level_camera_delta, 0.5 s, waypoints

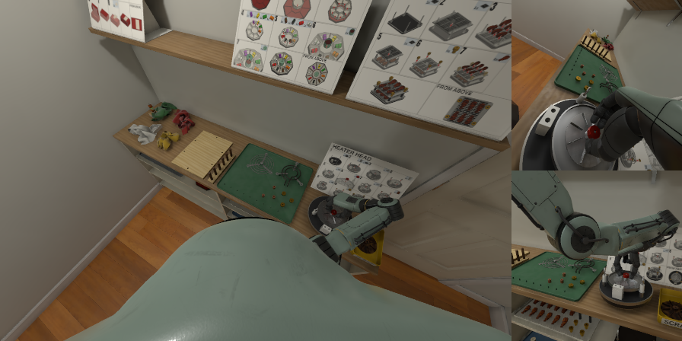R 401 836 313, 0 100 0, -68 0 73, 31, tips 19 31 149, 31 81 150, 9 81 150, -13 49 79. Base. Camera 1807, 0 83 56, 100 0 0

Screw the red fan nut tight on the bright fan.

R500501500500501500487t500502500i500491500m500490500r500500500 B500500500
